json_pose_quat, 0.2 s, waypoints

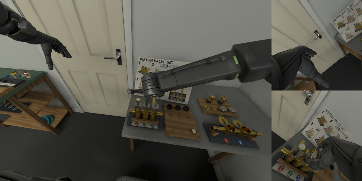R 472 6 187, 0 0 -100, 100 -4 0, 26, tips 12 13 104, 12 66 105, 5 37 62, -9 34 55, -18 34 49. L 445 369 386, 0 0 -100, -100 0 0, 81, tips 13 10 103, 18 -89 104, 3 -90 105, -11 -90 102, -24 -88 86. Base. Camera 135 15 561, 72 11 -68, 15 -99 0
{"right": {"position": [0.472, 0.006, 0.187], "rotation": [0.001, -0.721, -0.693, 0.001], "gripper": 0.026, "thumb": [0.012, 0.013, 0.104], "index": [0.012, 0.066, 0.105], "middle": [0.005, 0.037, 0.062], "ring": [-0.009, 0.034, 0.055], "little": [-0.018, 0.034, 0.049]}, "left": {"position": [0.445, 0.369, 0.386], "rotation": [0.001, 0.707, -0.707, 0.000], "gripper": 0.081, "thumb": [0.013, 0.010, 0.103], "index": [0.018, -0.089, 0.104], "middle": [0.003, -0.090, 0.105], "ring": [-0.011, -0.090, 0.102], "little": [-0.024, -0.088, 0.086]}, "base": [0.000, 0.000, 0.000]}

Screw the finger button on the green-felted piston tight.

{"right": {"position": [0.497, 0.003, 0.192], "middle": [0.006, 0.038, 0.062], "ring": [-0.009, 0.034, 0.054], "little": [-0.019, 0.034, 0.049]}}
